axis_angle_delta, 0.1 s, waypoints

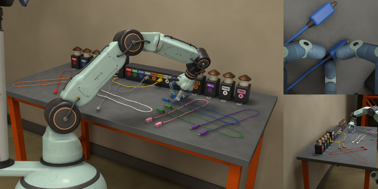R 348 -465 6, 31 35 -88, 94 -26 23, 18, tips 0 -17 133, 15 9 130, -15 8 132. Base. Camera -1051 -278 582, 93 -1 -37, -1 -100 2

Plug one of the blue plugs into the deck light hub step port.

position: 0.0 0.0 -0.6; rotation: -0.76 -0.42 -0.50 0.3; gripper: 1.0; thumb: 0.0 0.5 0.0; index: -0.2 -0.2 0.2; middle: 0.4 -0.2 0.0
base: 0.0 0.0 0.0
